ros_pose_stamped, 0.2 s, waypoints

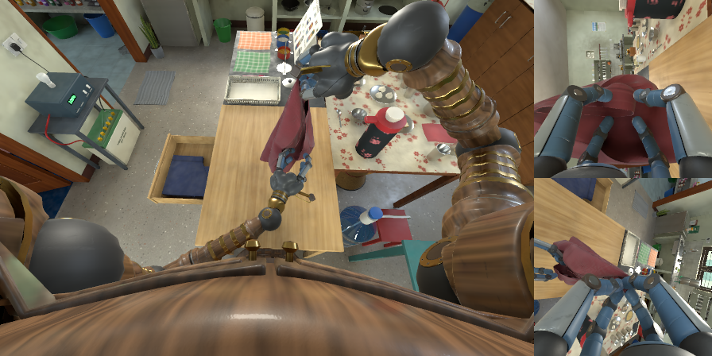R 576 -91 715, 62 35 -70, 76 -50 41, 5, tips 0 -10 175, 12 -3 176, 3 15 174, -10 0 175. L 524 -107 389, 92 -37 -9, -32 -63 -71, 59, tips 0 40 179, 39 0 179, 0 -39 179, -39 0 179. Base. Camera 97 1 1077, 44 2 -90, 4 -100 0
right_pose: {position: {x: 0.5763, y: -0.0913, z: 0.7149}, orientation: {x: 0.777, y: 0.498, z: 0.384, w: 0.018}}
right_gripper: {position: 0.0052}
right_thumb: {thumb_x: 0.0000, thumb_y: -0.0102, thumb_z: 0.1752}
right_index: {index_x: 0.0117, index_y: -0.0027, index_z: 0.1760}
right_middle: {middle_x: 0.0026, middle_y: 0.0146, middle_z: 0.1741}
right_ring: {ring_x: -0.0098, ring_y: 0.0000, ring_z: 0.1751}
left_pose: {position: {x: 0.5244, y: -0.1071, z: 0.3888}, orientation: {x: -0.615, y: 0.408, z: -0.661, w: 0.136}}
left_gripper: {position: 0.0591}
left_thumb: {thumb_x: 0.0000, thumb_y: 0.0396, thumb_z: 0.1787}
left_index: {index_x: 0.0390, index_y: 0.0000, index_z: 0.1785}
left_middle: {middle_x: 0.0000, middle_y: -0.0390, middle_z: 0.1790}
left_ring: {ring_x: -0.0393, ring_y: 0.0000, ring_z: 0.1787}
base: {forward: 0.0000, left: 0.0000, turn_left: 0.000}

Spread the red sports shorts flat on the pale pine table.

right_pose: {position: {x: 0.5761, y: -0.0914, z: 0.7155}, orientation: {x: 0.777, y: 0.497, z: 0.385, w: 0.018}}
right_gripper: {position: 0.0000}
right_thumb: {thumb_x: 0.0000, thumb_y: 0.0020, thumb_z: 0.1673}
right_index: {index_x: -0.0114, index_y: 0.0002, index_z: 0.1607}
right_middle: {middle_x: 0.0001, middle_y: -0.0048, middle_z: 0.1619}
right_ring: {ring_x: 0.0113, ring_y: 0.0002, ring_z: 0.1602}
left_pose: {position: {x: 0.5306, y: -0.1089, z: 0.3861}, orientation: {x: -0.615, y: 0.408, z: -0.661, w: 0.136}}
left_gripper: {position: 0.0382}
left_thumb: {thumb_x: 0.0000, thumb_y: 0.0286, thumb_z: 0.1747}
left_index: {index_x: 0.0230, index_y: 0.0000, index_z: 0.1725}
left_middle: {middle_x: 0.0000, middle_y: -0.0220, middle_z: 0.1720}
left_ring: {ring_x: -0.0233, ring_y: 0.0000, ring_z: 0.1727}
base: {forward: -0.0001, left: 0.0000, turn_left: 0.000}
